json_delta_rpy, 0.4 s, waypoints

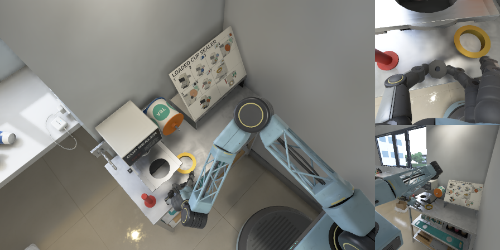R 651 303 40, 63 -11 -77, -17 -99 1, 34, tips 0 -30 174, 30 104 172, 0 28 177, -30 105 172. Base. Camera 361 377 1281, 38 -25 -89, -65 -75 -7

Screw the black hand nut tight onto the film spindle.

{"arm": {"position": {"x": -5.4, "y": -30.7, "z": 36.0}, "rotation": {"roll": -9.2, "pitch": -7.0, "yaw": 11.9}, "grip": 0.13, "thumb": {"thumb_x": 0.0, "thumb_y": 29.5, "thumb_z": -12.0}, "index": {"index_x": 0.0, "index_y": -4.9, "index_z": 2.9}, "middle": {"middle_x": 0.0, "middle_y": -46.5, "middle_z": -23.2}, "ring": {"ring_x": 0.0, "ring_y": -5.1, "ring_z": 3.1}}, "base": {"forward": -0.1, "left": 0.0, "turn_left": 0.0}}
